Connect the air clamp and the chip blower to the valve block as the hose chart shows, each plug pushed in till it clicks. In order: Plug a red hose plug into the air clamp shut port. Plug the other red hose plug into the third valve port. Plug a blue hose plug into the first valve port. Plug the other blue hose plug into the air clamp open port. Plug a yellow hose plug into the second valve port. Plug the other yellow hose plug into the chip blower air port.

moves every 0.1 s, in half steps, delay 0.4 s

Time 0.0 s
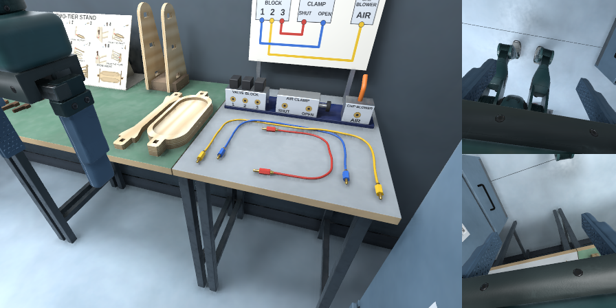C537 R459538296500600499407501537110e490494228 L404538335500600500593500463110e337499362

hold
B503499501
B511497503
B522493507
B534490510
B544487513
B553485516
B559483518
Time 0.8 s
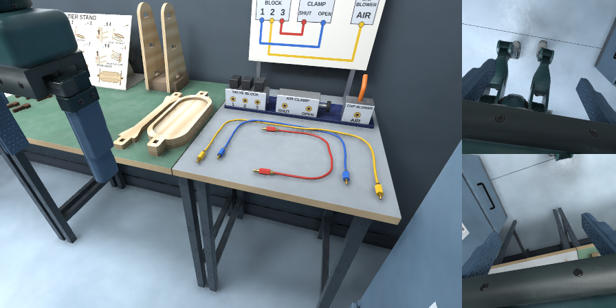C537 R460538298501600499407501536110e491494230 L405538337500600500593500464110e337499363

B564482520
B566481520
B566481520
B564482519
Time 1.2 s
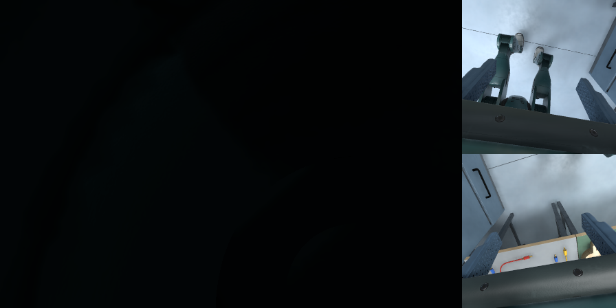C537 R471538318501600499405501532110e502494249 L414538355500600500595500468110e344499376

B560483518
B555484517
B547486515
B537489512
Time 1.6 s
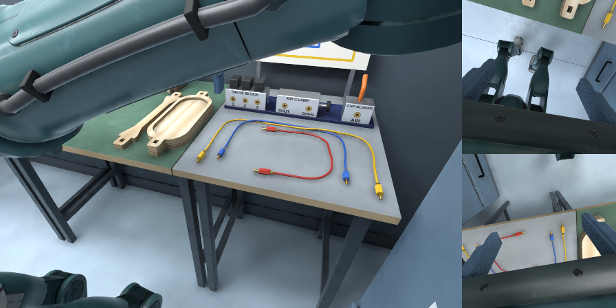C537 R485538347501600499404501527110e520494280 L426538381499600500596500473110e354499398

B527492508
B516496505
hold
hold
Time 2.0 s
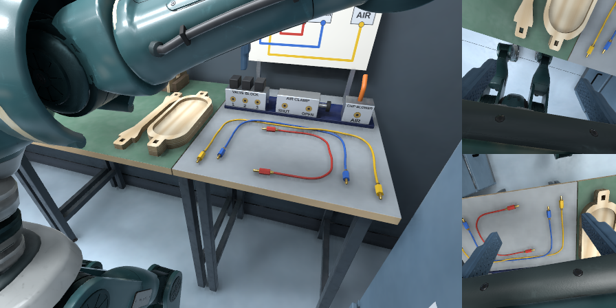C537 R494538372500600499403501522110e533494307 L434538402499600500598501478110e362499417

hold
hold
hold
hold
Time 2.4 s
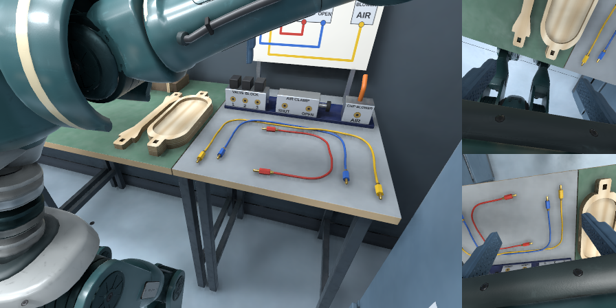C537 R496538378501600499402501521110e537494316 L436538408499600500598500479110e364499423

hold
hold
R500504500 L500504500
R500514500e500514500 L500514500e500514500
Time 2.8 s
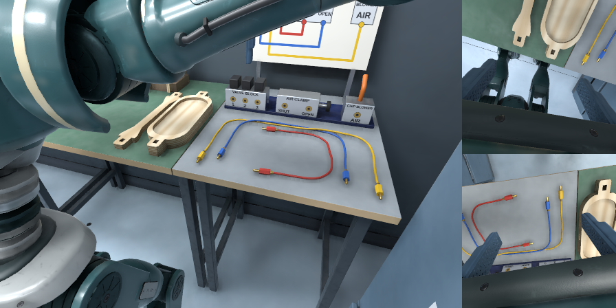C537 R496538377501600499402501521110e537494316 L436538408500600500598500479110e364499423

R500526500e500528500 L500526500e500528500
R500538500e500538500 L500538500e500538500
R500546500e500542500 L500546500e500542500
R500554500e502548500 L500554500e500550502
R500550500e502548500 L500550500e500548502
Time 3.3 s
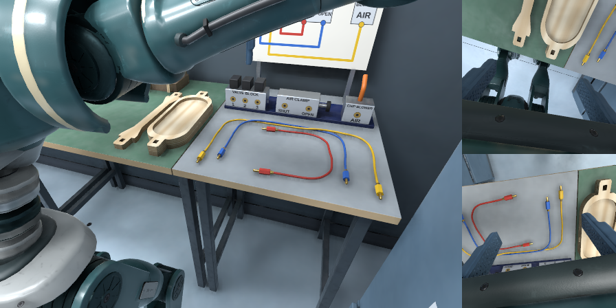C537 R496539377501600499402501521110e537495316 L436539408500600500598500479110e364500423

R500544500e500544500 L500544500e500542500
R500542500e500542500 L500542500e500542500
R500540500e500540500 L500540500e500540500
R500538500e500538500 L500538500e500538500
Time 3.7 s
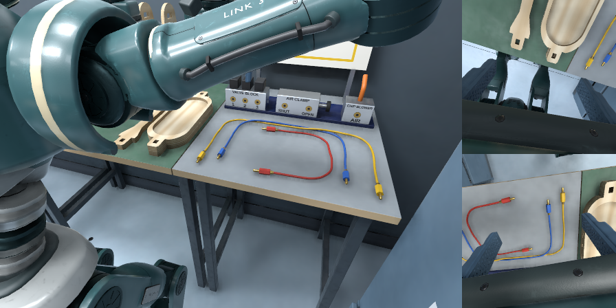C537 R496549377501600499402501521110e537504316 L436549408499600500598500479110e364509423

R500536500e500538500 L500536500e500536500
R500538500e500538500 L500538500e500538500
R500536500e500538500 L500536500e500538500
R500536500e498538500 L500536500e500538500
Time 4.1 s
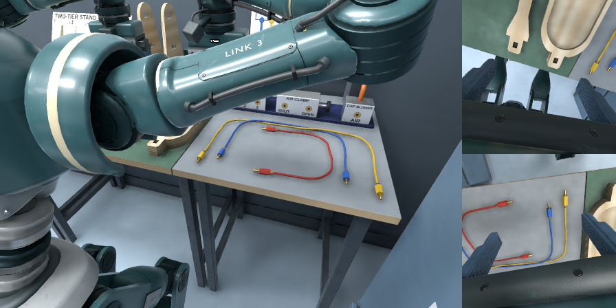C537 R496558377501600499402501521110e537513316 L436558408500600500598500479110e364518423

R500542500e500542500 L500542500e500542500
R500544500e500542500 L500544500e500542500
R500542500e500542500 L500544500e500542500
R500540500e500540500 L500540500e500542500
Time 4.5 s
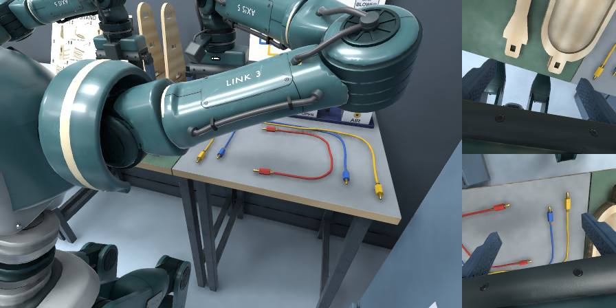C537 R496566377501600499402501521110e537521316 L436566408500600500598500479110e364526423

R500540500e500540500 L500538500e500540500
R500540500e500540500 L500538500e500538500
R500538500e500538500 L500538500e500538500
R500532500e498536500 L500534500e500536500
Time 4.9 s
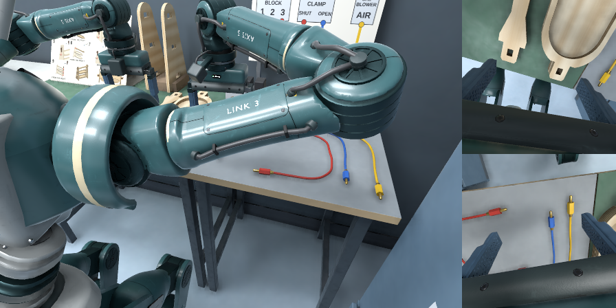C537 R496575377501600499402501521110e537529316 L436574408499600500598500479110e364535423

R500522500e496530500 L500524500e500530498
R500512500
L500502500
R500500500
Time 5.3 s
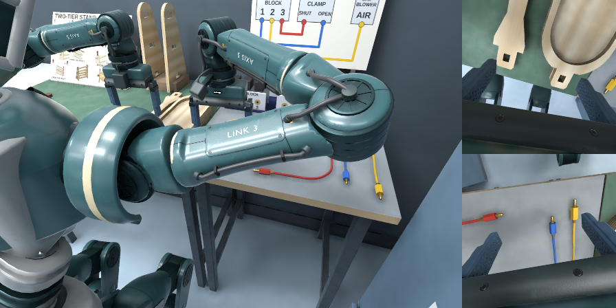C537 R496583377501600499402501521110e537538316 L436583408500600500598500479110e364543423

hold
hold
R509500513500502500460 L504490496502504500500e500482494
R521500525498508500460 L508476492504512498500e503464488
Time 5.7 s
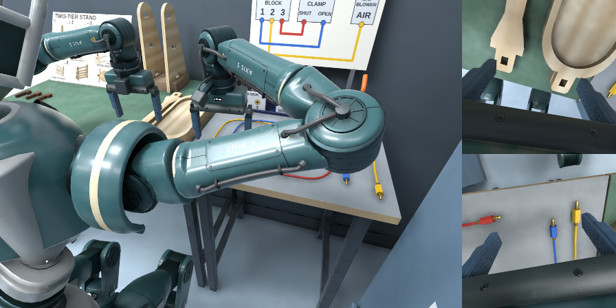C537 R496586377501600499402501521110e537541316 L436585408500600500598500479110e364547423

R532500542492526504460 L513462489510532497500e507462486
R539498554486544507460 L515456487514552495500e509470488
R545498561481556509500 L517454485517562491500
R545500561481562511500 L519452485517566489500
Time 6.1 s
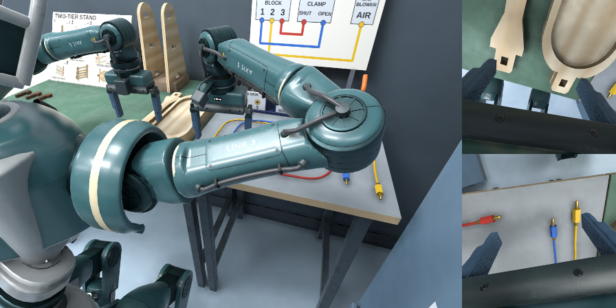C537 R497586378501600499402501521109e537541316 L436585407500600500598500478110e364546423

R545502559481566513500 L521452485517566487500
R545502559483566515500 L521452483515566485500
R545502561487564517500 L521452481513568483500
R545504561489564519500 L521450479511568481500
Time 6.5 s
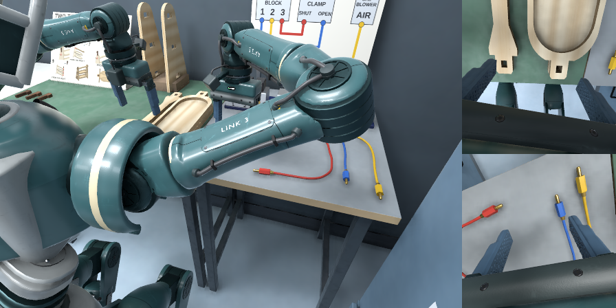C537 R505585389495599490412500547073e534532323 L439576405505599509585500448110e366539420

R545508561491566522500 L521450479507568478500
R545512561493566522500 L521450479505566478500
R545514559497564522500 L519454479503558482500
R545518557499562522500 L517456479501550484500
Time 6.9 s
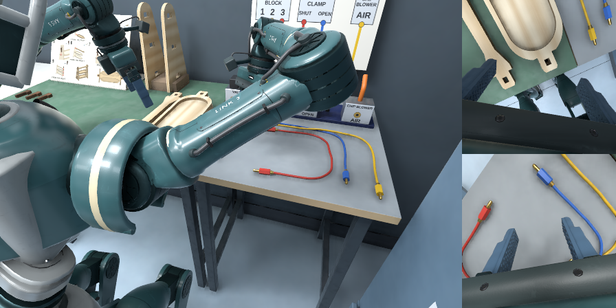C537 R514586401478596484443501582060e531528334 L443566401521597513551500414110e365538420

R541526552501552518500 L513466483501534490500
R535532548501540512500 L509476488500516494500
R526530533502522506500 L504488494500504498500
R515526521
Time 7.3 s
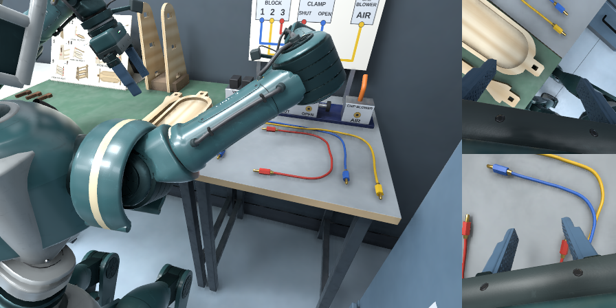C537 R523588413458591494487501599060e531531343 L447556397539592503507500400110e365540421

R506516508 L500500500
R502504504500500500500
hold
R500500500
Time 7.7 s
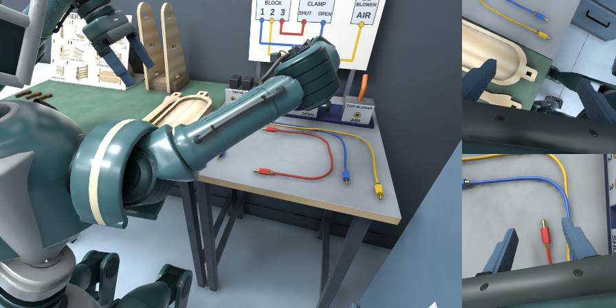C537 R531594422450586508517500599060e532537348 L449550394544590496491500400110e366540421

hold
hold
R502510496500500500467
R504524494502502500500
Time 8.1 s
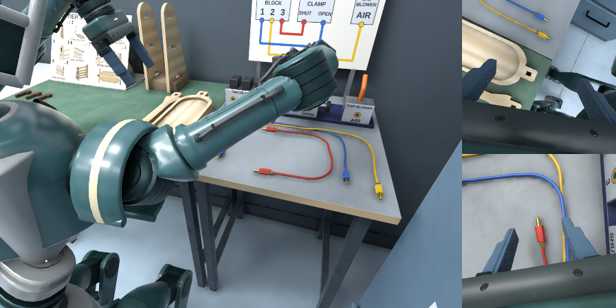C537 R532596424450586508517500599060e532538350 L449550394544590496491500400110e366540421

R506536494
R504540496500504500500
R502538498
R500530498
R502520500
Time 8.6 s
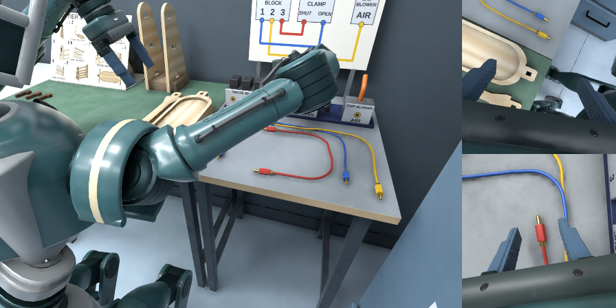C537 R532599423450586509518500598047e532538349 L449550394544590496491500400110e366540421

R500512500
hold
hold
hold
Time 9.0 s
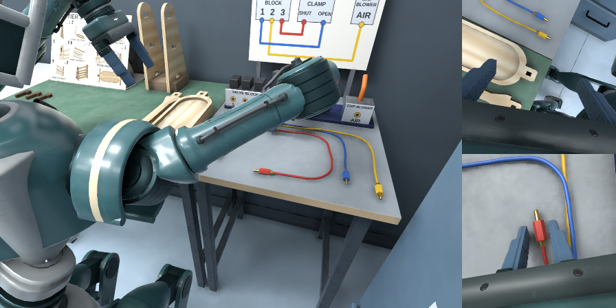C537 R533606422450586510519500598027e534541349 L449550394544590496491500400110e366540421

R502500500500500500473
hold
R500500500
hold
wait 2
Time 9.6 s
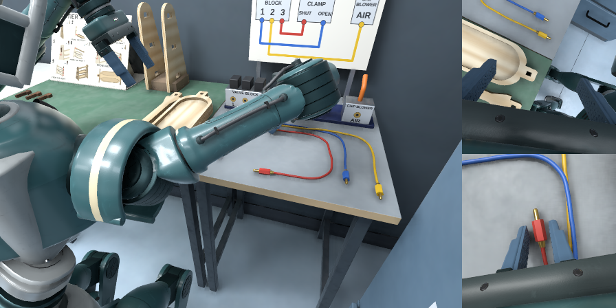C537 R533607422450586510519500598026e534542349 L449550394544590496491500400110e366540421

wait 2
R500486500
R500468500
R502440502
R506420506500506500500
R508424508498528502500
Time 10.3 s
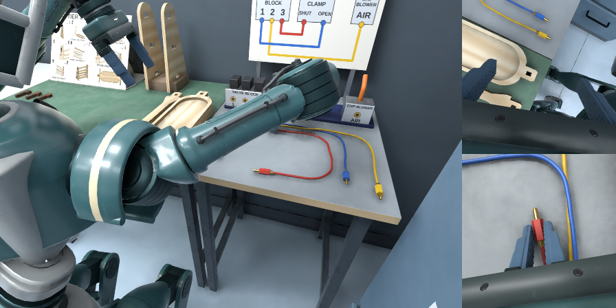C537 R533607422450586510519500598014e534542349 L449550394544590496491500400110e366540421

R509440511494554504500
R511456513494568504500
R511464515494572504500
R515472519494572506500
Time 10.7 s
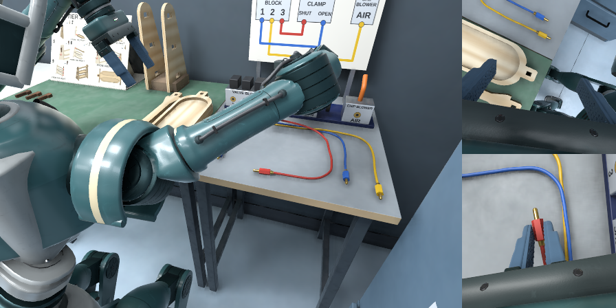C537 R533596423450586511521500598014e532538348 L449550394544590496491500400110e366540421

R521480523494574508500
R523494525496574508500
R521510525496574508500
R517522521498574508500
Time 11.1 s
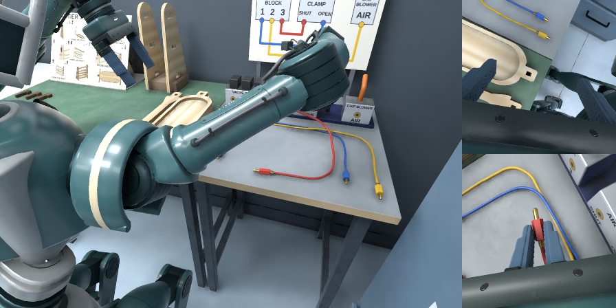C537 R535585426457586528560504580014e532532340 L449550394544590496491500400110e366540421

R513530517498572508500
R509534513500570508500
R507536510500568506500
R506538506500556506500
